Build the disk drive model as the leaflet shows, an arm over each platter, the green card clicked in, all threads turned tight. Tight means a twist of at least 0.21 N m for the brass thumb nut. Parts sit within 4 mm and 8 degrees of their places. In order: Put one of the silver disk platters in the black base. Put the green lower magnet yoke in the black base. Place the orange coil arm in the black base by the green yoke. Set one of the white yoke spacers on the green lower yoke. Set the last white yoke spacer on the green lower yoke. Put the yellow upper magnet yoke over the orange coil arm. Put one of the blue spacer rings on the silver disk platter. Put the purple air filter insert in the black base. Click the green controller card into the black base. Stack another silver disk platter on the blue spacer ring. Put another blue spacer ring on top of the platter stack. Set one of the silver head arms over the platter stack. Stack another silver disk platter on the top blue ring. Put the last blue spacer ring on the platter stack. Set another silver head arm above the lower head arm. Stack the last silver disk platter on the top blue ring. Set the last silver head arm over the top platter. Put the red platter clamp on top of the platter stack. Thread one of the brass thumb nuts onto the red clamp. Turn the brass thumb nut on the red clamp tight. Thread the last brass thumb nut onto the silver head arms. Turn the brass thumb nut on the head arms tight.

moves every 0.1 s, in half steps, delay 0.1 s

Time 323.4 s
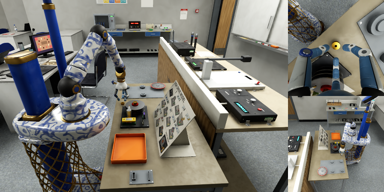C528 R457662549500600500591500541040t500472647i525514647m476514646e438534504

hold
hold
R500510500
R498522499
R499538502
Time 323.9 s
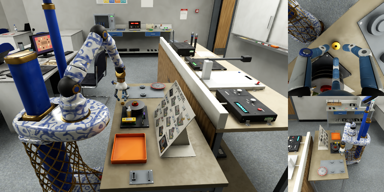C528 R457664549500600500591500541040t500472647i525514647m476514646e439535506

R498546499
R500538500
R500526500
R500512500
hold
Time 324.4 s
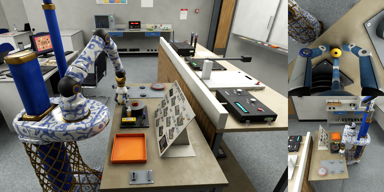C528 R457672549500600500591500541040t500472647i525514646m476514646e440540509

hold
Rt500505500i496498500m504498500
hold
Ri496498500
Rt500505500i496498500m504498500
R501500498t500505500i496498500
